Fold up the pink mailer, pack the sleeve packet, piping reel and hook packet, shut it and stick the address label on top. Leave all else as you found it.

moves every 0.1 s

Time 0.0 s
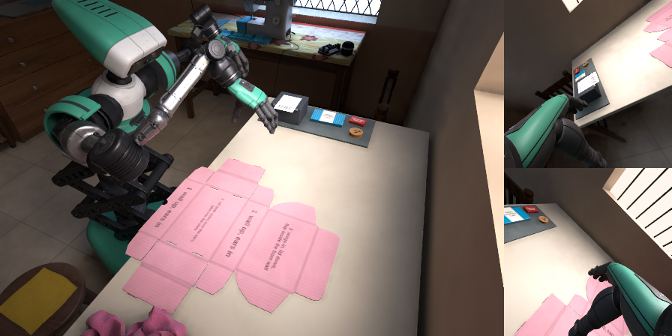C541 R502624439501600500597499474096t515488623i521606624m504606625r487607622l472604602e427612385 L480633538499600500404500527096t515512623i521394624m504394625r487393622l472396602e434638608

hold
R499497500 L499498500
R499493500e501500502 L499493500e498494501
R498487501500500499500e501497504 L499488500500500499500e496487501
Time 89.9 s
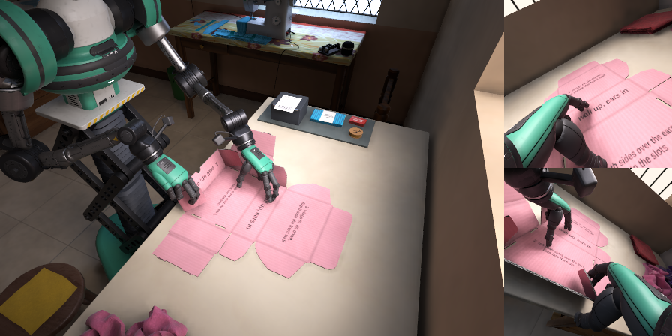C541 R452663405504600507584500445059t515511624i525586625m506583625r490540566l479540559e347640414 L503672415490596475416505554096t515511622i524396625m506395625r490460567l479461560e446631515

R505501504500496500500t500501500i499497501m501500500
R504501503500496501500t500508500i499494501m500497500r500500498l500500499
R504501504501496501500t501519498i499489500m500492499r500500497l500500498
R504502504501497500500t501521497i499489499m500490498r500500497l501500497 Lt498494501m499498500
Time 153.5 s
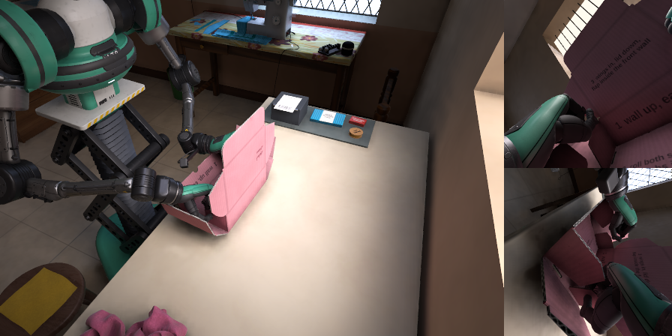C541 R476668387555577467552500586000t518537605i519551607m506546562r490543556l478542551e357632386 L500659436582552477450585514000t535435602i521458563m505460564r490462559l478463555e437635534

L512502494
L515502493
L516502493
L515503493e508498489
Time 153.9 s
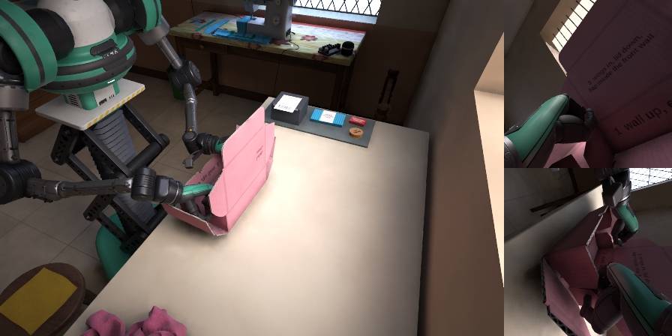C541 R476668387555577467552500586000t518537605i519551607m506546562r490543556l478542551e357632386 L505657434582553477449585514000t535435602i521458563m505460564r490462559l478463555e439634531

L514504494499499496500
L510505496
hold
hold
hold
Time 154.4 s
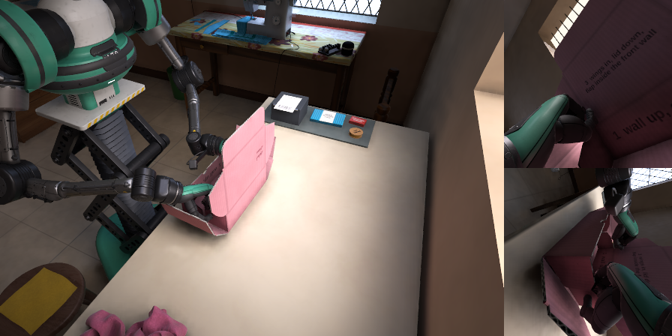C541 R476668387555577467552500586000t518537605i519551607m506546562r490543556l478542551e357632386 L508657432581554477448584514000t535435602i521458563m505460564r490462559l478463555e441634529

L502508500499499497500
L503512500500499499500
L503514500500499501500
L503515501500499501500
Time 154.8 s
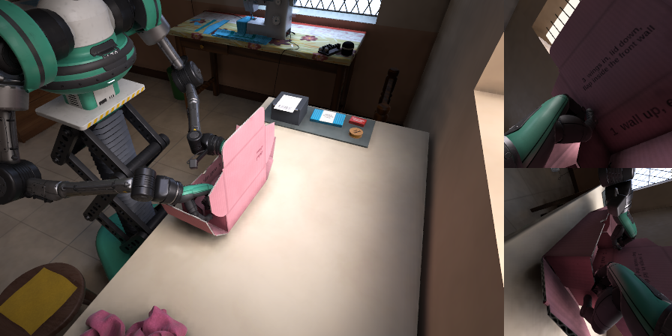C541 R476668387555577467552500586000t518537605i519551607m506546562r490543556l478542551e357632386 L508660432577559478443580516000t535435602i521458563m505460564r490462559l478463555e441634529

L503516501500499500500
L504517501500499499500
L504518501500499498500
L504518501499498498500
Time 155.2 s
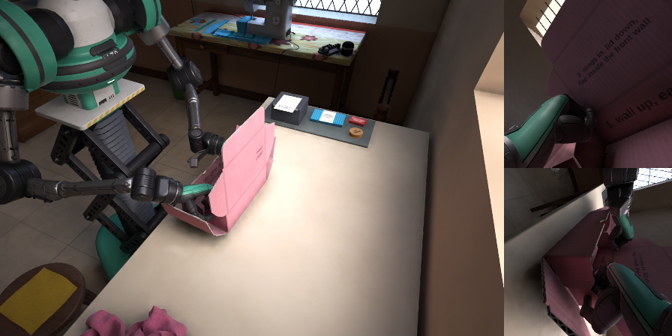C541 R476668386555576467552500586000t518537606i519551607m506546562r490543556l478542551e357632386 L507663432572567480436575519000t535435602i521458563m505460564r490462559l478463555e440634529

L505519501499498498500
L505519501499498497500
L506518501
hold
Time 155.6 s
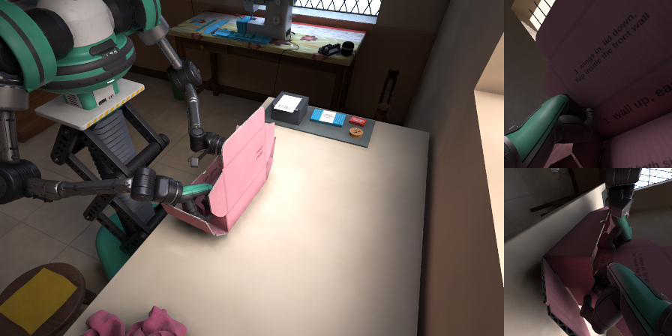C541 R476668387555576467552500586000t518537606i519551607m506545562r490543556l478542551e357632386 L507664432569570480433572519000t535435601i521458563m505457562r490462559l478463555e440634529

Lm501502501
Lt499500501
Rt502513493i503486490 Lm501503501
Rt501505498i501495497
Rt500499500i500501500
Rt501498500 Lm500504501
Rt501498500i500502500 Lm500504501
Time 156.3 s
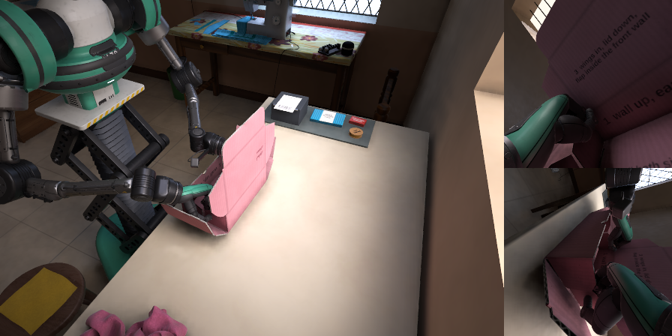C541 R475668387555577467551500586000t517535606i519552607m506546561r490543556l478542551e357632386 L507664432569570480433572519000t535435601i521458563m506458562r490462559l478463555e440634529

Rt501498500i500503500 Lt499499501m500505501
Rt500495500i499508500m500500502r500499501l500499501 Lt499499501m500505502
Rt500493501i499510501m500498508r500500503
Rt500496501i499508501m500498511r500499504l501498505
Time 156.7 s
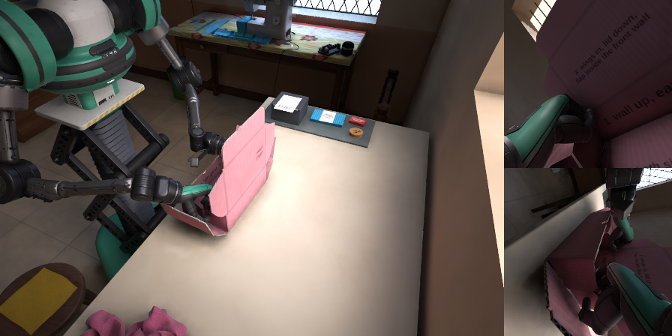C541 R475668387555577467551500586007t518530606i519559607m506545562r490542557l478541552e356632386 L507664432569569480433572519000t535436602i521458563m505460563r490462559l478463555e440634529

Ri499504501m500499514r500497504l501499504 Lt499498501m500504502
R503505497t500498500i499504500m500500514r500497504
R501496499t499499500m500501513r500498504l500500502e498501502 Lm500504501
R499485501t499499500i499503500m499502513r500500502 Lt499498500
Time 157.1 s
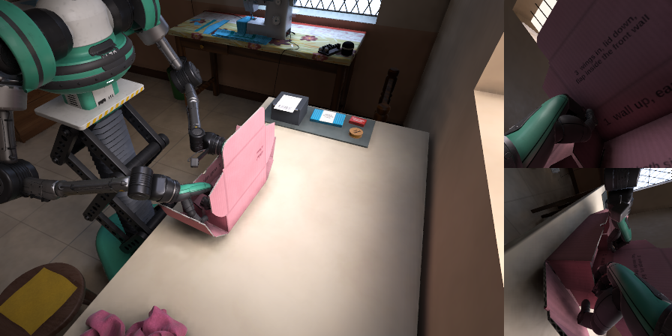C541 R474667387555577467551500586012t518527607i518565608m507542574r490539563l478540556e355632386 L507664432570569480434572519000t534435603i521458563m505461564r490462559l478463555e440634529

R497477501503501503500t500498500i500503500m499503508r500500502l500500502 L505518502
R495473500505502505500t500497500i500503500m500501498r500500502
R495473498508503508500t500496500i500503500m500501496l501500502 Lt500497499m500503501
R495474497511503510500r500501501
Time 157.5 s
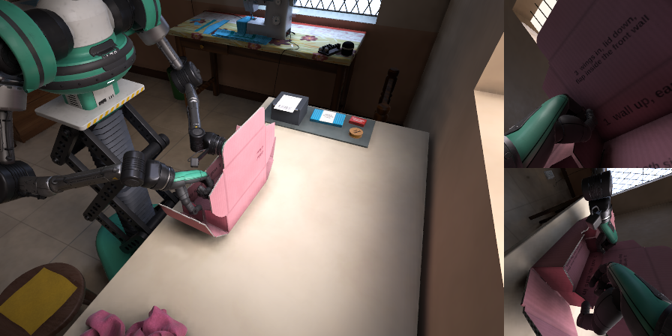C541 R471655388549582471554497584017t517525607i517569608m506545577r490539565l478539558e356630383 L507664432569569480434572519000t534435603i521458563m505461564r490462559l478463555e440634529

R496475496513503512500t499496500i499504500m500499497r500501501 Lm500503500
R496476495513503512500t499498500i499503500l500500501
R493479492513503512500t499496500i499504500
R490482488514503511500e507495493 Lt500497498
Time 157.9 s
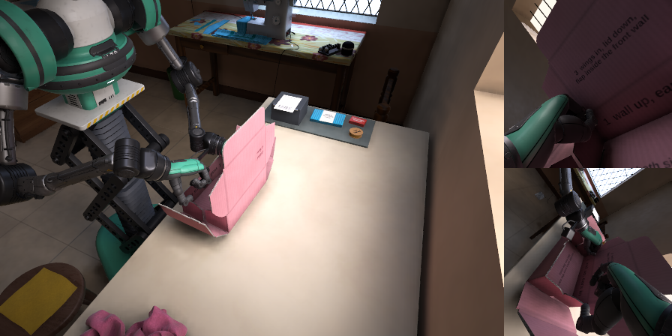C541 R466645387534593486558490581023t516521607i516573608m506544575r490540566l479539559e361628378 L507664432569569480434572519000t534435603i521458563m505460563r490462559l478463555e440634529

R485487480515503509500t500496500i500503500e500496495 Lm501503500
R480493473515502508500t500498500
R477496469516501508500t500497501i500503500
R479497471515501507500 Lt500496498m500503500
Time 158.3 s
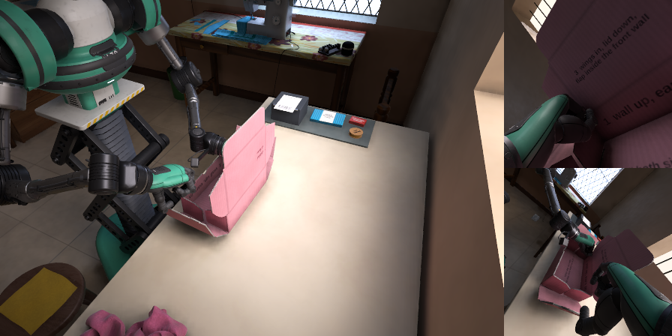C541 R456641378523597507562479575028t516517607i516577608m506544575r490540566l479539559e359625376 L508664432569569480433572519000t534435602i521458563m506460563r490462559l478463555e440634529

R488499482509501505500t500498500
R498501493
hold
Lm499503500
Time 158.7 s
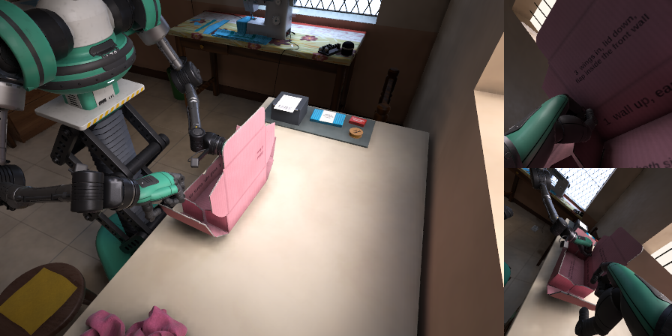C541 R452640374520597515564476573030t516516607i516578608m506544575r490540566l479539559e357624375 L508664432569569480433572519000t534435602i521458563m506460563r490462559l478463555e440634529

R503501499500500500500
R503501499
Rt500499501i500501502 Lt500496498
Rt501496508i500507510m499501511
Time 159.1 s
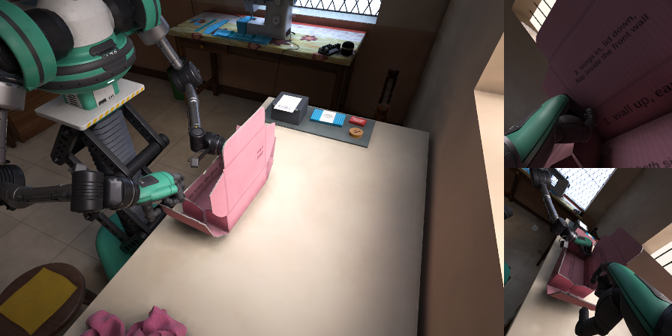C541 R452640374520597515564476573031t516515607i516578608m506544575r490540566l479539559e357624375 L508664432569569480433572519000t534435602i521458563m505460563r490462559l478463555e440634529

Rt502487515i502517516m499514535
Rt497479514i506523512m499537546
Rt498479507i505518505m501557536
Rt499487502i505508501m501547515 Lm500504501
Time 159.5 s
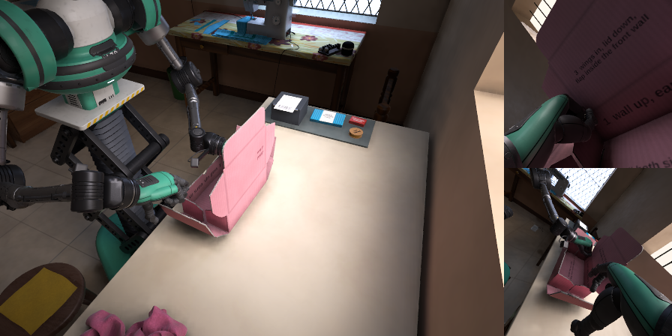C541 R452640374520597515564476573082t515495623i521603624m505579623r490540566l479539559e357624375 L508664432569570480433572519000t534435602i521458563m505460563r490462559l478463555e440634529

Ri503502500m501526502
Rt500497500i502500500m501510499 Lt500496497
hold
hold
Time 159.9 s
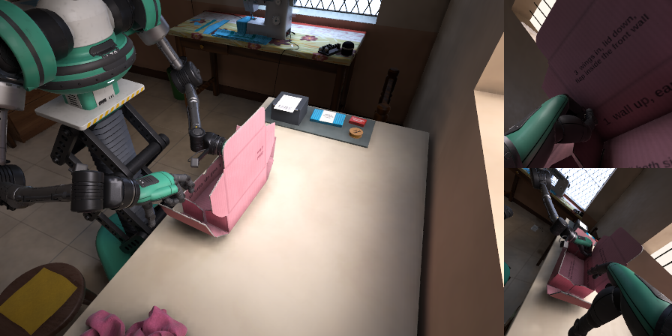C541 R452640374520597515564476573096t515488623i524605624m507606625r490540566l479539559e357624375 L508664432569569480433572519000t534435602i521458563m505460563r490462559l478463555e440634529

R496506485506500496500t500507501i500491501m500494500
R490511472511500492500t500513502m500488500 Lm501504500
R486514466513500490500t500507502i500493501m500488500
R488515469512500490500t500503501i500495500m500495500
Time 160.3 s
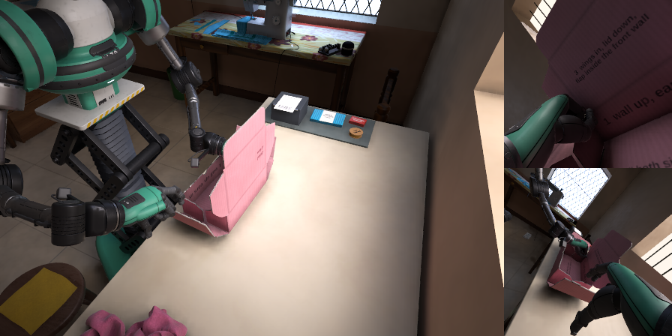C541 R448643365530592527560460569084t515497625i524597625m507595625r490540566l479539560e355626377 L508664432569570481433572519000t534435602i521458563m506460563r490462559l478463555e440634529

R493521479510499492500m500497500 Lt500495497
R500528490507498495500i500497500
R504532498504498497500t499500499
R506532504503498498500t500502499 Lm500504500
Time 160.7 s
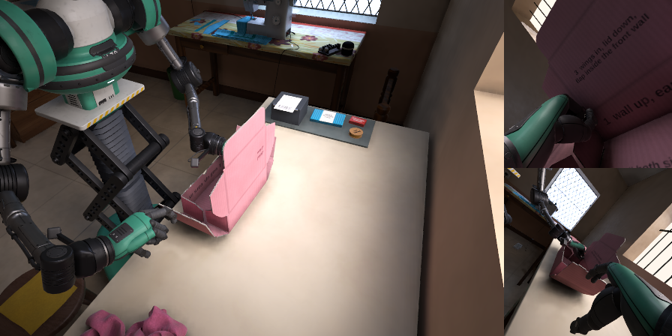C541 R446653360538584538554447565081t515497625i523592625m507593625r490540566l479539560e357628379 L508664432569569481433572519000t534435602i521458563m506460563r490462559l478463555e440634529

R509521509t500503500
R510508513t500499500 Lm499504500
R509502512t500504501i500497500m500497500r500500499l500500499
R508501509t500502500i501500500m500499500r500500499l500499500 Lt500495496
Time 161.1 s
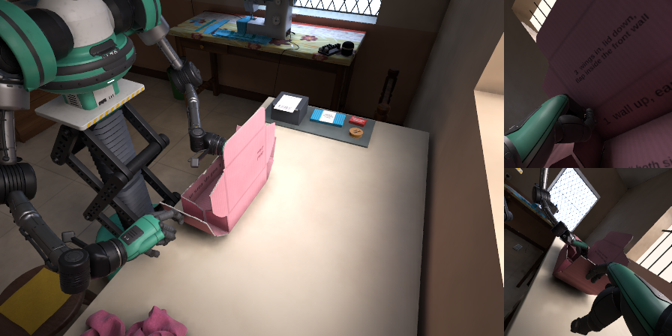C541 R449658365538584539553445565078t515499625i523592626m506592625r490540566l478539559e359630381 L508664432569570481433572519000t535434602i521458563m505461561r490462559l478463555e440634529

R507501507t500503500i500499500m500499500 Lm500503502
R507501507t500508500i500496500m500496499r500500498l501500499 Lt500497497m500502504
R508501509501499500500t500517500i499491500m500491499r500500497l501501497 Lm500501505
R510500511502498499500t500518500i499490500m500490499r500500497
